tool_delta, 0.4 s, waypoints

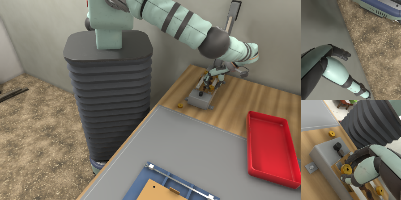R 302 527 742, 0 100 0, -96 0 27, 22, tips 12 22 104, 21 57 105, 5 57 106. L -320 866 1253, -72 67 18, -69 -71 -12, 81, tips 13 10 103, 18 -89 104, 3 -89 105. Base. Camera 1366, 2 64 77, 100 -3 0

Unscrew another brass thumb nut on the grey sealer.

R501499501500500604505t501497500i500503500m500503500 L500500500 B500500500
